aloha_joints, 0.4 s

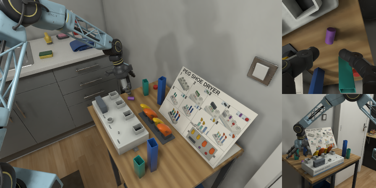R joints -7 47 -27 90 5 44 -25, 788 -216 92, -2 -27 -96, 98 17 -6, 38, tips 0 -31 176, 30 124 157, 0 30 178, -30 125 157. Torso joints 478. Base. Camera -33 -449 753, 75 15 -64, 17 -99 -3
[-0.127, 0.820, -0.469, 1.565, 0.093, 0.774, -0.439, 0.25, 0.000, -0.031, 0.176, 0.030, 0.124, 0.157, 0.000, 0.030, 0.178, -0.030, 0.125, 0.157, 0.478, 0.000, 0.000, 0.000]

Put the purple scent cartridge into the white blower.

[-0.092, 0.852, -0.423, 1.587, 0.117, 0.698, -0.471, 0.25, 0.000, -0.032, 0.176, 0.030, 0.125, 0.157, 0.000, 0.030, 0.178, -0.030, 0.125, 0.157, 0.478, 0.000, 0.000, 0.000]
